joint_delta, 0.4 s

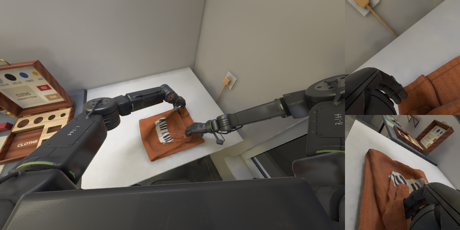R joints 92 47 -145 112 -144 -5 -145, 373 -130 839, -5 17 -98, 30 94 14, 40, tips 13 13 104, 17 66 106, 3 66 105, -11 66 102, -23 68 92. L joints 67 7 -94 59 73 -41 -2, 570 -70 839, -3 8 -100, -53 84 8, 40, tips 12 -13 105, 18 -65 106, 3 -65 105, -11 -66 102, -23 -67 92. Torso joints 780. Base. Head -3 56. Camera 125 -5 1438, 55 -3 -83, -5 -100 0

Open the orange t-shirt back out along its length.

R512509508527505541504501t500500500i500500500r500500500l500500500 L502522505534486510525501t500500500i500500500m500500500l500501500 B500500500
